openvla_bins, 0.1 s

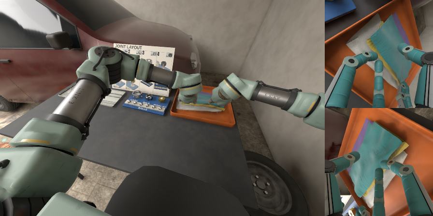R 290 -42 651, 17 14 98, -19 98 -11, 32, tips 0 -49 146, 10 6 147, -10 6 146. L 139 -52 658, 17 14 98, 19 -98 11, 32, tips 0 49 147, 10 -5 147, -10 -6 146. Base. Head 18 42. Camera 483, 0 -74 -67

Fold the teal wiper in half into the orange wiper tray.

127 126 122 122 127 130 57 128 128 128 128 128 128 128 128 128 127 126 122 122 127 129 58 128 128 128 128 128 128 128 128 128 128 128 128 128 128
